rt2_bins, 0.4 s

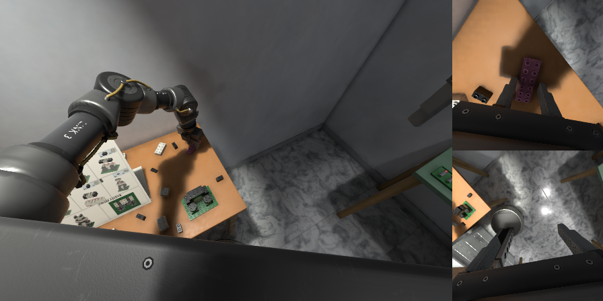R 371 -350 521, 0 0 -100, 18 -98 0, 110. L 611 220 26, 0 0 -100, -40 -92 0, 40. Camera 120 7 738, 55 6 -83, 10 -99 0

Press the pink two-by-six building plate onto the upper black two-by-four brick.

0 128 128 128 128 128 128 0 128 128 121 128 128 128 161
